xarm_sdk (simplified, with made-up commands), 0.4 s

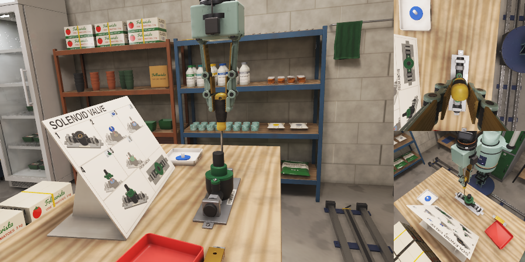R 668 198 256, 1 0 -100, -100 7 -1, 32. Camera 520 949 362, 27 -93 -23, -96 -27 -6
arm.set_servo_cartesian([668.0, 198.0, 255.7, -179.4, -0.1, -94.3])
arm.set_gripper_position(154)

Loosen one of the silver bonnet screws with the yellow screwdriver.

arm.set_servo_cartesian([669.2, 198.6, 252.7, -180.2, 0.0, -56.7])
arm.set_gripper_position(108)
